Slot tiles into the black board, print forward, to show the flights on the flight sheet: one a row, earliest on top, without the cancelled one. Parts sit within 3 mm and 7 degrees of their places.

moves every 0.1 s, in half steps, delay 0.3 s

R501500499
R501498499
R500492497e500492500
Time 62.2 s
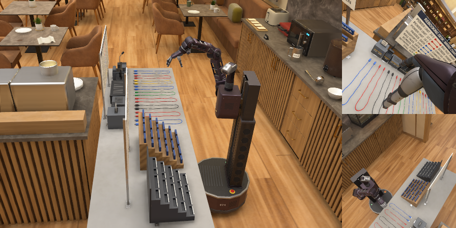C533 R514735776500600500400500501081t513490603i518589604m503590605r489590602l476588586e587722810

R500484497e499484499
R500476497e500476500
R501470499e500470500
R501462499e500462500
R501454499e499456499
R500446497e497454497
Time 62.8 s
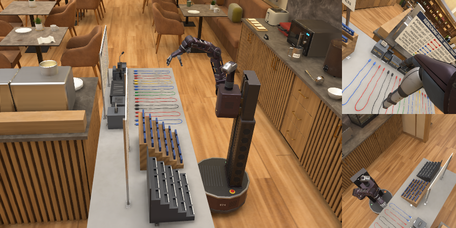C533 R514732776500600500400500501081t513490603i518589604m503590605r489590602l476588586e587718810

R500444497e499452490
R500446497e502452490
R501448499e503452492
R503452497e502454496
R501452499e501454499
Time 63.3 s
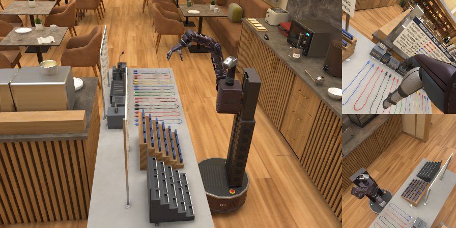C533 R514720776500600500400500501081t513490603i518589604m503590605r489590602l476588586e587707809

R500454497e501452499
R500452497e501452499
R500454497e498452504
R501452499e499452501
R501454499e500454503
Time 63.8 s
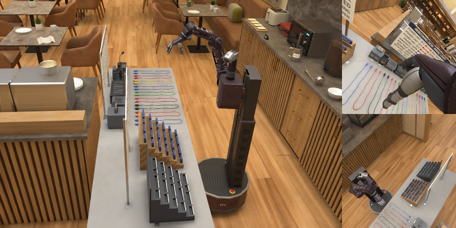C533 R514708776500600500400500501081t513490603i518589604m503590605r489590602l476588586e588696808

R501454499e500452503
R500454497e500452500
R500452497e499452501
R500448497e502452496
R500452497e500452500
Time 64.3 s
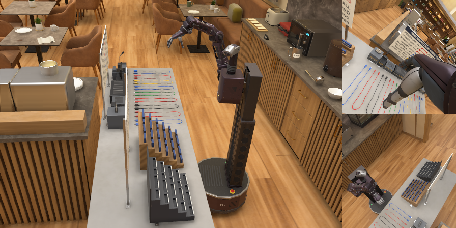C533 R514697776500600500400500501081t513490603i518589604m503590605r489590602l476588586e587685809

R501454499e500452503
R501452499e501452499
R501452499e501452499
R502452496e499452501
R502452496e499452501
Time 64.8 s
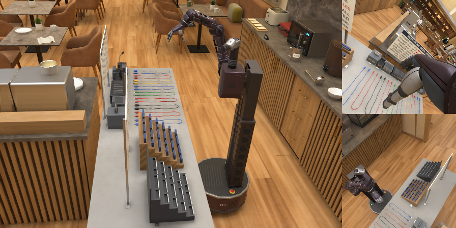C533 R514686776500600500400500501081t513490603i518589604m503590605r489590602l476588586e587673809

R500450497e500452497
R501450499e502452496
R501454499e500454503
R501454499e500454503
R500454497e499454501
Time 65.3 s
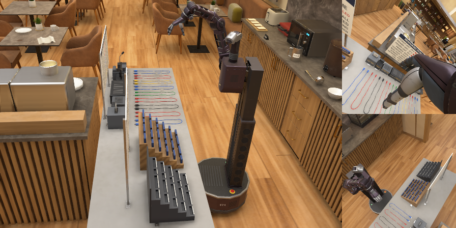C533 R514674776500600500400500501081t513490603i518589604m503590605r489590602l476588586e587662808

R500454497e499454501
R500452497e500452500
R501452499e500452503
R501452499e501452499
R503452497e501454499
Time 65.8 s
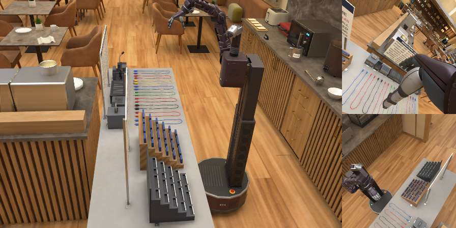C533 R514663776500600500400500501081t513490603i518589604m503590605r489590602l476588586e587651809

R502454496e499454501
R502456496e497454506
R500458497e495454510
R500462500e501452510
R500470500e503458509
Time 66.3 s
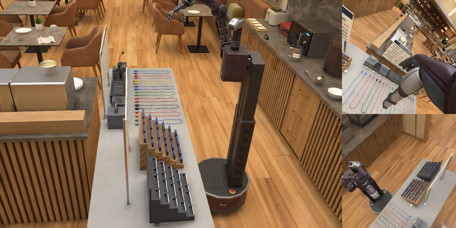C533 R515652776500600500400500501081t513490603i518589604m503590605r489590602l476588586e587640809

R501478499e503472503
R502486496e500486500
hold
hold
hold
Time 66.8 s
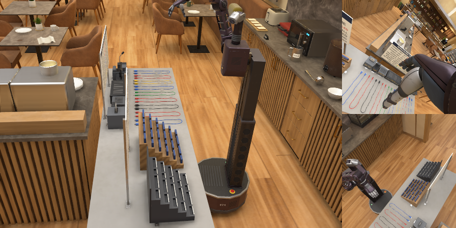C533 R514645777500600500400500501081t513490603i518589604m503590605r489590602l476588586e588631811

hold
B500501501
B501505503
B503511506
B504519510
B506526514
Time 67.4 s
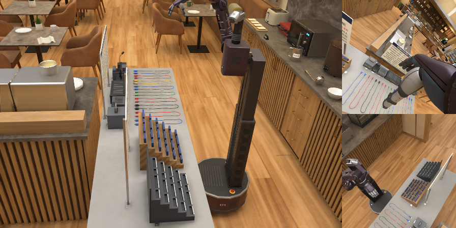C533 R514644776500600500400500501081t513490603i518589604m503590605r489590602l476588586e587631810

R498500489 B507533519
B509540522
B509546525
B510551528
B511555531
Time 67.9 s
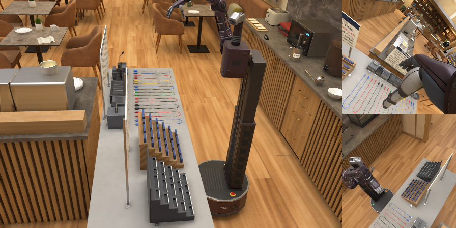C533 R512644758500600500400500496081t513490603i518589604m503590605r489590602l476588586e582631793

B512560534
B513565536
B513569538
B514572539
B514573541
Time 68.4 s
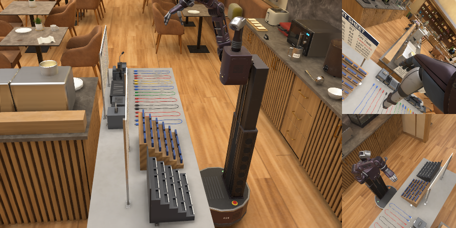C533 R509644718500600500401500485081t513490603i518589604m503590605r489590602l476588586e575631758

B515575542
B515576542
B515576541
B514574541
B514572541
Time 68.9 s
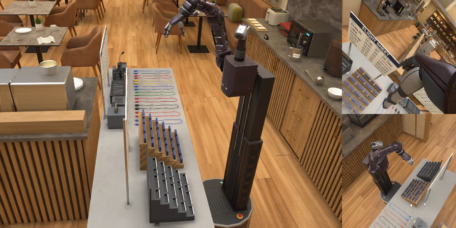C533 R511644663500600500404500471081t513490603i518589604m503590605r489590602l476588586e571631712

B513570539
B513568538
B512564535
B512560533
B511556531
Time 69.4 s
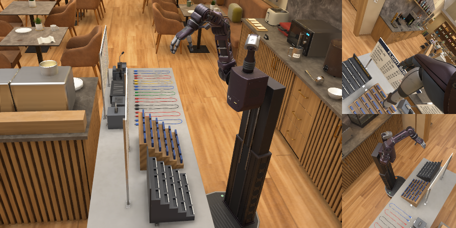C533 R522644609500600500410500457081t513490603i518589604m503590605r489590602l476588586e574631667

B511550528
B510545525
B508539521
B506532518
B505524514
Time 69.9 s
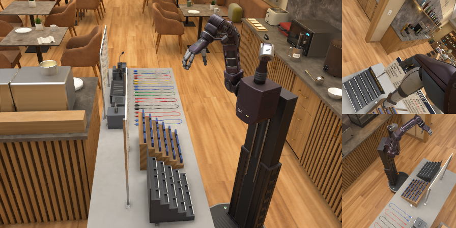C533 R536644568500600500415500448081t513490603i518589604m503590605r489590602l476588586e580631634

B504518510
B503511506
hold
hold
hold
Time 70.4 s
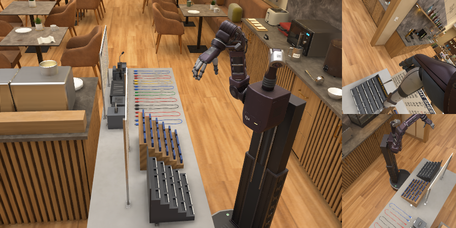C533 R545644550500600500418500443081t513490603i518589604m503590605r489590602l476588586e584631620

hold
hold
hold
hold
hold
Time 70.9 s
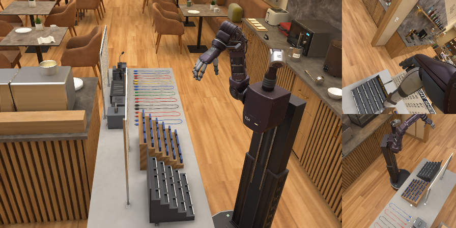C533 R544644550500600500418500443081t513490603i518589604m503590605r489590602l476588586e584631620

hold
hold
R502502498
R503506494500500498500
R504514487499500494500
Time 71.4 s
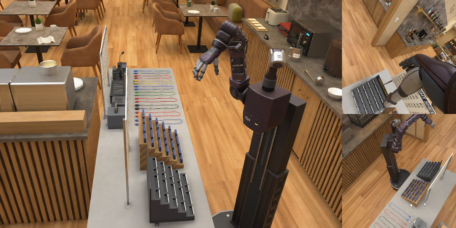C533 R544644550500600500418500443081t513490603i518589604m503590605r489590602l476588586e584631620

R505524479499500490500e481506496
R504536473496500486500e471510496
R506546467496502482500e463514495
R511554462493502479500e459518493
R518560457493502475500e452520490
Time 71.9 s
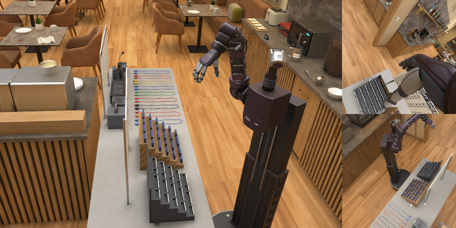C533 R545647548504600499418503443081t513490603i518589604m503590605r489590602l476588586e581632619

R524564454492504471500e444526491
R530566454491504465500e438530490
R536566455489506461500e434536491
R542564456486506459500e430544493
R549556459484508456500e427552494
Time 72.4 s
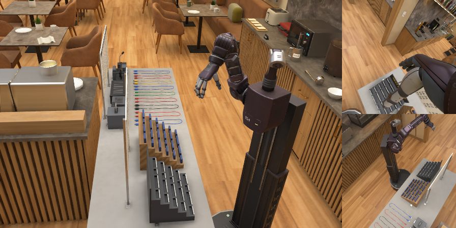C533 R549661538524597493419516444081t513490603i518589604m503590605r489590602l476588586e570637617

R554548464483510452500e423558496
R557536470481514448500e421566501
R554520479480516444500e422574505
R549506487478518438500e422584508
R542490496475520433500e425594512
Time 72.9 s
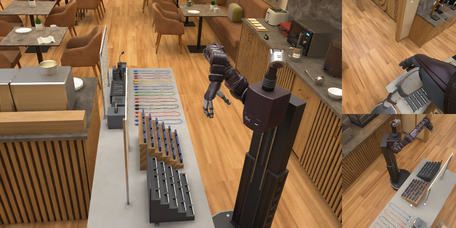C533 R561674528555581480425538446081t513490603i518589604m503590605r489590602l476588586e553650616

R535476503474524427500e427604516
R529468506472524415500e433616515
R531468506474520401500e441626512
R536476501479512386500e452634506
R544482498483504373500e467638494
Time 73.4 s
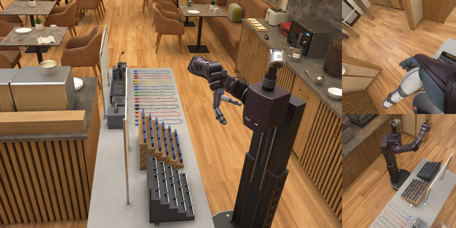C533 R571672525582536456444564447081t513490603i518589604m503590605r489590602l476588586e535672618

R542490494489496362500e481636491
R530496496497492357500
R508504499502490354500
R486514500509492356500
R464534501512494353500
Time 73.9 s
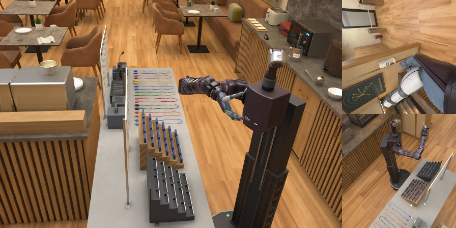C533 R579664525569448450516578439081t513490603i518589604m503590605r489590602l476588586e528703618

R448554503516494352500
R436582505520496352500e545630504
R432608507522498352500e552624511
R435634513525502353500e561618518
R438662522526506351500e572620523
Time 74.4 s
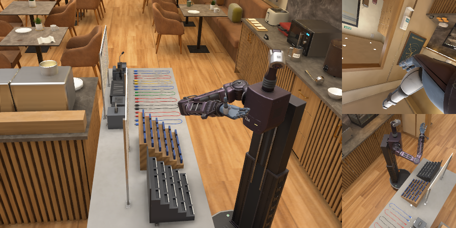C533 R568669526480419445583516446081t513490603i518589604m503590605r489590602l476588586e534733617

R444678532525512355500e581614531
R447684541518518364500e590606536
R448674549510524380500
R447664556504532395500
R446654562500538407500
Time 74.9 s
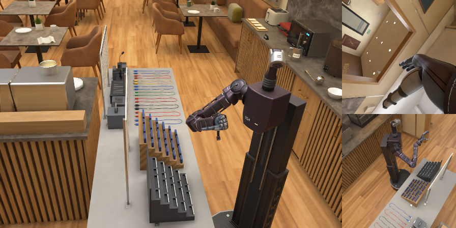C533 R550706532421499439548438439081t513490603i518589604m503590605r489590602l476588586e550760624

R447650570497542418500
R452646577494546428500
R461642584496546438500
R472636589499546446500
R482630591499546450500
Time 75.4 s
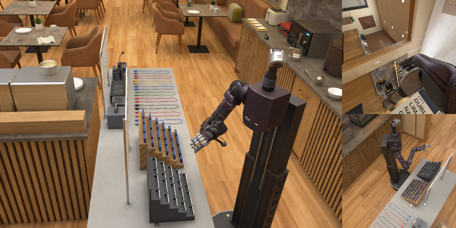C533 R536746548432561460472428437081t513490603i518589604m503590605r489590602l476588586e573776637

R490622592502546455500
R500610591503542461500
R508600588504538467500
R511588583504536471500
R514576577505532477500
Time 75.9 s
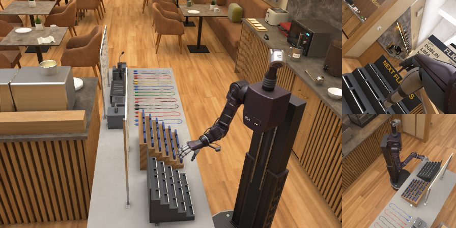C533 R531777571453586480424449459081t513490603i518589604m503590605r489590602l476588586e592780648

R515562569504528481500
R516550558504524485500
R512538547504520487500
R511528533503514492500
R507518519501508496500
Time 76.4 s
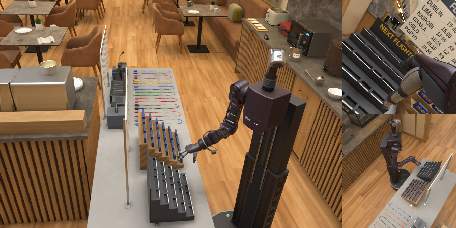C533 R534796591468594492408467481081t513490603i518589604m503590605r489590602l476588586e605780655

R503510510502504498500
hold
hold
hold
hold
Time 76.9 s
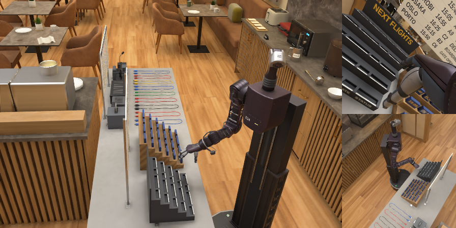C533 R536802598472596496405472489081t513490603i518589604m503590605r489590602l476588586e608779657

hold
R501498496
hold
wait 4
Ri501500500r500489501l500497502
Ri502500500m501500500r500467495l501480506
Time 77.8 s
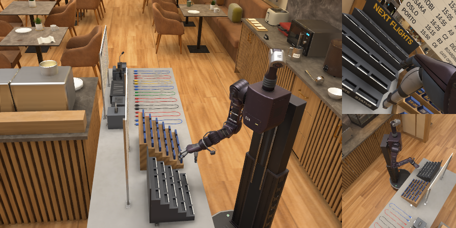C533 R536802597473596497405472489081t513490603i518589604m503590605r489590602l476588586e608779656

Rm502500500r501448474l505453495
Rr502457457l506448471
Rr502477462l504467461
Rr500496479l501491470
Rr500499495l500500488
Rr500500498l501500498
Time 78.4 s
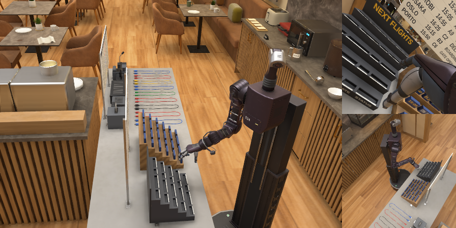C533 R536802597473596497405472489081t513490603i520589604m505590605r491534564l482532564e608779656

Rr501500498l501500498 E491502
Rr500501497 E471506
Rr500500498 E441512
Rl500500499 E409519
Rr500500499 E380526
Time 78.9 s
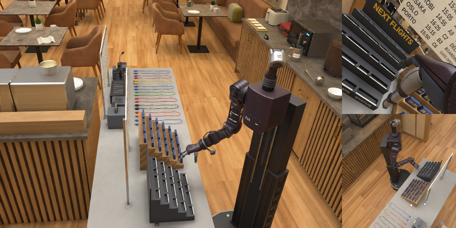C533 R536802597473596497405472489081t513489603i520589604m505590605r492534557l482533551e608779656

E356531
E340534
E333535
E336535
E348532
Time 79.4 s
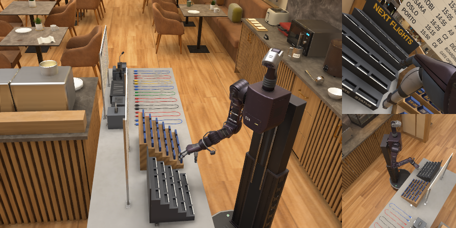C533 R536802597473596497405472489081t513489603i520589604m505590605r491534556l482533550e608779656

E368528
E395522
E429515
hold
hold
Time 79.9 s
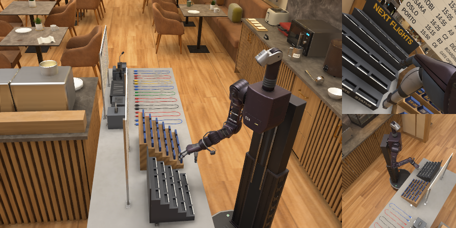C533 R536802597473596497405472489081t513489603i520589604m505590605r491534556l482533550e608779656

hold
hold
hold
hold
hold
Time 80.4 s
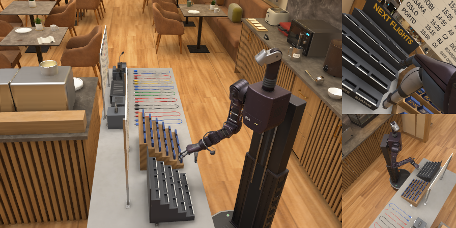C533 R536802597473596497405472489081t513489603i520589604m505590605r491534556l482533550e608779656

R481488534t500510501i500487501m500489500e495494525
R461478572t500512501i500485501m500488500e491486549
R446470600t500513501i500487500m500488500e480476573
R444472602t500512500i500489500m500488500e472466581
R444474600t500513500i500488500m500488500e465460584
R446474596t500512500i500488500m500488500e466454582
R447476592t500511500i500488500m500488500e470452578
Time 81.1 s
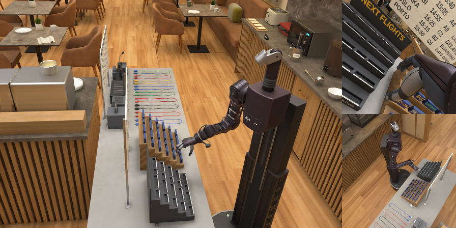C533 R527797613473596496405473489058t513504605i520572605m505575605r491534556l482533550e605775668

R445478590t500510500i500495500m500488500e472446573
R445480590t500508500i500495500m500495500
R445482590t500503500m500496500
R445484588i500498500
R445484586t501508498i500495499m500494498r500500499l500500499
